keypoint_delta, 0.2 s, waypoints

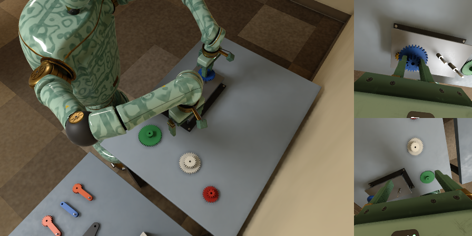R 27 736 373, 0 100 0, -74 0 -67, 110. L 129 846 680, 0 100 1, -63 0 -78, 32. Base. Camera 1803, 0 88 47, 100 1 0

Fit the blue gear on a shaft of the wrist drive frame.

R500500500499499501500500500 L500500500507500508494500494 B500500500
